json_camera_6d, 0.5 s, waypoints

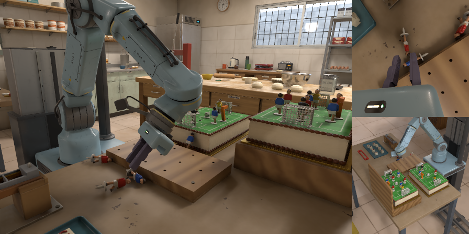R -97 93 509, -60 80 -5, -41 -25 88, 22. Base. Camera 286, 1 -96 -27
{"arm": {"position": [-0.097, 0.093, 0.509], "rotation": [-0.691, -0.545, -0.474, -0.409, -0.246, 0.879], "gripper": 0.022}, "base": [0.000, 0.000, 0.000]}

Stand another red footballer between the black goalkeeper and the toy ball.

{"arm": {"position": [-0.121, 0.135, 0.508], "rotation": [-0.683, -0.551, -0.480, -0.417, -0.245, 0.875], "gripper": 0.022}, "base": [0.000, 0.000, 0.000]}
